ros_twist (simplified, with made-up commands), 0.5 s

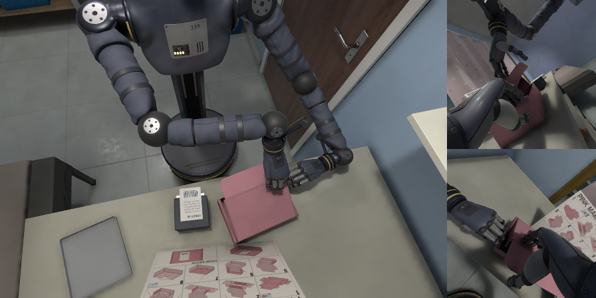R 517 180 988, -17 -2 -98, 98 11 -18, 84, tips 15 -3 124, 21 96 126, 4 97 125, -12 97 121, -27 95 107. L 533 252 890, 10 -73 -67, -6 67 -74, 26, tips 15 -27 124, 21 -68 125, 4 -68 125, -12 -67 121, -27 -69 109. Base. Camera 699 -70 1739, -37 14 -92, 27 96 4

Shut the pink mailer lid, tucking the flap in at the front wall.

right_twist: {linear: {x: 0.001, y: 0.001, z: -0.002}, angular: {x: 0.00, y: 0.00, z: 0.00}}
right_gripper: {position: 0.084}
right_thumb: {thumb_x: 0.000, thumb_y: 0.000, thumb_z: 0.000}
right_index: {index_x: 0.000, index_y: 0.000, index_z: 0.000}
right_middle: {middle_x: 0.000, middle_y: -0.001, middle_z: 0.002}
right_ring: {ring_x: 0.000, ring_y: 0.000, ring_z: 0.000}
right_little: {little_x: 0.000, little_y: 0.000, little_z: 0.000}
left_twist: {linear: {x: -0.001, y: -0.001, z: 0.001}, angular: {x: 0.00, y: 0.00, z: 0.00}}
left_gripper: {position: 0.010}
left_thumb: {thumb_x: 0.000, thumb_y: 0.000, thumb_z: 0.000}
left_index: {index_x: -0.001, index_y: 0.004, index_z: -0.001}
left_middle: {middle_x: 0.001, middle_y: 0.003, middle_z: 0.000}
left_ring: {ring_x: 0.000, ring_y: 0.000, ring_z: 0.000}
left_little: {little_x: 0.000, little_y: 0.000, little_z: 0.000}
cmd_vel: {linear: {x: 0.000, y: 0.000}, angular: {z: 0.000}}
